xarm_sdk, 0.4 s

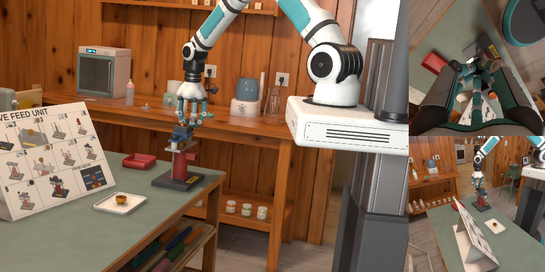R 472 -386 204, 0 0 -100, 28 96 0, 17, tips 0 -16 146, 18 -10 148, 9 13 147, -9 13 146, -14 -5 147. Camera 312 1421 565, 6 -97 -22, -99 -7 8
arm.set_servo_cartesian([471.5, -386.4, 204.0, 180.0, 0.0, 163.8])
arm.set_gripper_position(89)
arm.move_thumb(0.0, -16.5, 146.5)
arm.move_index(18.0, -9.6, 148.4)
arm.move_middle(9.5, 13.4, 146.9)
arm.move_ring(-9.1, 13.2, 146.3)
arm.move_little(-14.4, -4.6, 146.6)

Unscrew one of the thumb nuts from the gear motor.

arm.set_servo_cartesian([470.4, -386.3, 206.5, 180.1, 0.0, 122.7])
arm.move_thumb(0.0, -16.1, 146.1)
arm.move_index(15.7, -5.4, 146.7)
arm.move_middle(10.2, 13.4, 146.8)
arm.move_ring(-8.8, 13.2, 146.4)
arm.move_little(-16.0, -5.5, 146.2)
